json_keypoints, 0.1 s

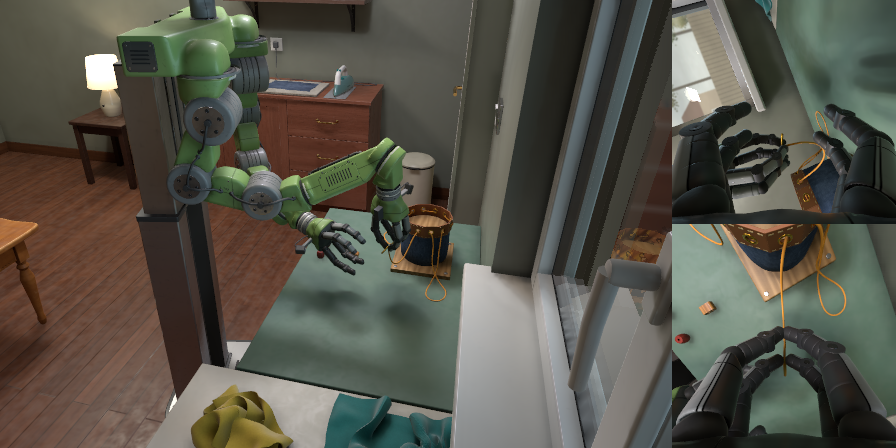R 499 -154 949, 12 15 -98, 76 -66 -1, 0, tips 19 -5 147, 18 5 148, -18 9 147, -18 -8 147. L 404 -192 928, 79 -56 -24, 0 39 -92, 81, tips 18 52 147, 18 -45 147, -18 -47 147, -18 45 147. Base. Camera 381 -1290 1638, -2 87 -49, 100 3 0
{"right": {"points": [485.2, -171.4, 1066.5, 491.8, -147.4, 948.7, 506.9, -160.6, 948.5], "thumb": [18.7, -5.3, 147.2], "index": [18.4, 5.4, 147.7], "middle": [-18.4, 8.6, 146.8], "ring": [-18.4, -8.0, 146.6]}, "left": {"points": [309.2, -124.6, 957.3, 403.8, -172.1, 881.6, 404.3, -211.8, 974.2], "thumb": [18.3, 52.2, 146.8], "index": [18.4, -44.5, 146.6], "middle": [-18.4, -47.1, 146.9], "ring": [-18.4, 44.8, 146.6]}, "base": [0.0, 0.0, 0.000]}

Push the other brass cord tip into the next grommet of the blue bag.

{"right": {"points": [485.2, -171.6, 1066.5, 491.7, -147.6, 948.7, 506.8, -160.7, 948.6], "thumb": [18.7, 5.8, 142.1], "index": [18.4, -12.2, 139.7], "middle": [-18.4, -5.7, 140.5], "ring": [-18.4, 6.3, 140.4]}, "left": {"points": [309.3, -124.4, 957.2, 404.0, -175.4, 889.6, 404.3, -208.2, 966.1], "thumb": [18.3, 44.3, 146.8], "index": [18.4, -32.5, 146.6], "middle": [-18.4, -35.5, 146.9], "ring": [-18.4, 32.8, 146.6]}, "base": [0.0, -0.1, 0.000]}
